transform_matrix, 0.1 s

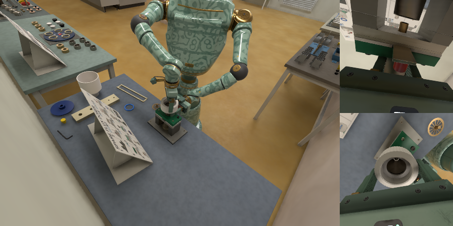R 546 -37 203, 0 -1 -100, -93 -37 0, 91. L 542 -33 135, 86 -51 0, 51 86 0, 39. Base. Camera 1162 80 792, -68 -12 -73, -25 97 7
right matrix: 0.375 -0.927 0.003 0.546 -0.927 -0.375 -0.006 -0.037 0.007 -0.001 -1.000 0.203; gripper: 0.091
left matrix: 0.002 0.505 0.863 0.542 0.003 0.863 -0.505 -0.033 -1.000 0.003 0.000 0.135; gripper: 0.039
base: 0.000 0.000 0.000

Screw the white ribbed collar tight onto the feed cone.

right matrix: 0.337 -0.942 0.004 0.545 -0.942 -0.337 0.002 -0.036 -0.001 -0.004 -1.000 0.202; gripper: 0.081
left matrix: -0.001 0.504 0.864 0.542 -0.002 0.864 -0.504 -0.034 -1.000 -0.002 0.001 0.136; gripper: 0.030
